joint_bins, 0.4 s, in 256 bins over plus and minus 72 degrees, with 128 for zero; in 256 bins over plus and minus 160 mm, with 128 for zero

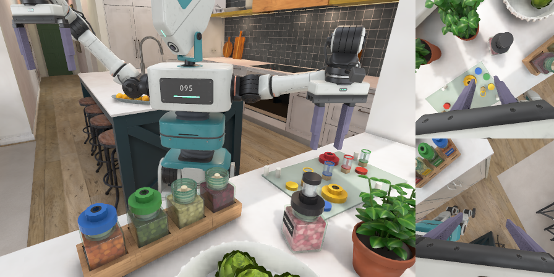R joints -6 136 35 80 -43 115 -161, 344 -375 408, 0 0 -100, 0 -100 0, 128. L joints 126 71 -100 93 -77 113 -146, 408 440 225, 0 0 -100, 19 -98 0, 54. Torso joints 391. Base. Camera 1054 218 500, -91 -14 -39, -15 99 0

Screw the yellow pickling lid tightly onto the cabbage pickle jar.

128 128 128 128 128 128 128 255 128 128 128 128 128 128 128 108 128 128 128 136
